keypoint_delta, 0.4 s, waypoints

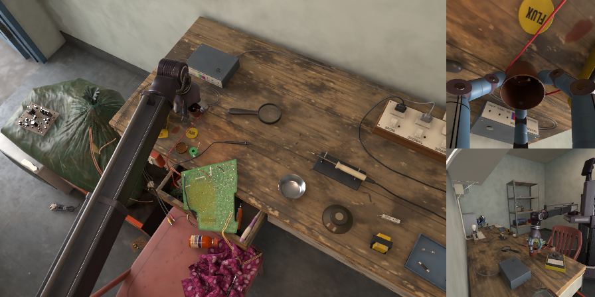R -196 1003 695, 8 98 20, -87 -3 50, 50, tips 0 -31 146, 29 17 146, -30 18 146. Camera 1059, -9 88 46, 100 10 0

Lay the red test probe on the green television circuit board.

R503500501490499512511502487t500509497i490493497m510493497
